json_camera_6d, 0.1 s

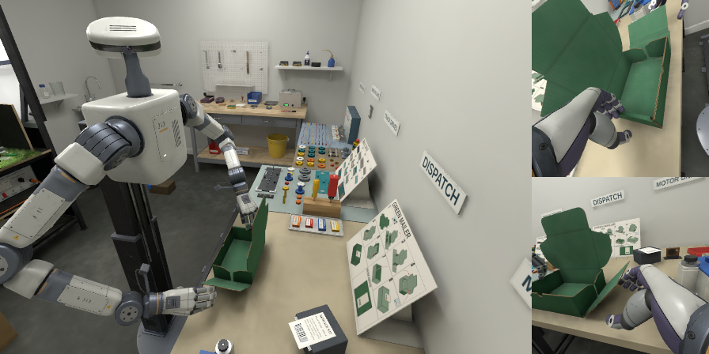R -212 381 858, 42 20 88, 90 -14 -40, 64, tips 15 7 125, 21 86 126, 4 86 125, -13 87 122, -27 88 110. L -91 213 1148, 1 89 45, -48 -39 79, 34, tips 15 -21 125, 21 -74 125, 4 -67 123, -12 -73 121, -28 -75 109. Base. Camera 812, 1 -88 -47
{"right": {"position": [-0.212, 0.381, 0.858], "rotation": [-0.048, -0.969, 0.242, 0.904, -0.145, -0.402], "gripper": 0.064, "thumb": [0.015, 0.007, 0.125], "index": [0.021, 0.086, 0.126], "middle": [0.004, 0.086, 0.125], "ring": [-0.013, 0.087, 0.122], "little": [-0.027, 0.088, 0.110]}, "left": {"position": [-0.091, 0.213, 1.148], "rotation": [-0.878, 0.223, -0.424, -0.479, -0.388, 0.787], "gripper": 0.034, "thumb": [0.015, -0.021, 0.125], "index": [0.021, -0.074, 0.125], "middle": [0.004, -0.067, 0.123], "ring": [-0.012, -0.073, 0.121], "little": [-0.028, -0.075, 0.109]}, "base": [0.000, 0.000, 0.000]}

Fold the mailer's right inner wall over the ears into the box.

{"right": {"position": [-0.206, 0.355, 0.869], "rotation": [-0.041, -0.926, 0.376, 0.880, -0.211, -0.426], "gripper": 0.065, "thumb": [0.015, 0.007, 0.125], "index": [0.021, 0.086, 0.126], "middle": [0.004, 0.086, 0.125], "ring": [-0.013, 0.087, 0.122], "little": [-0.028, 0.090, 0.109]}, "left": {"position": [-0.094, 0.223, 1.156], "rotation": [-0.883, 0.214, -0.417, -0.468, -0.421, 0.777], "gripper": 0.038, "thumb": [0.015, -0.021, 0.125], "index": [0.019, -0.043, 0.115], "middle": [0.011, -0.106, 0.126], "ring": [-0.012, -0.072, 0.121], "little": [-0.028, -0.075, 0.109]}, "base": [0.000, 0.000, 0.000]}
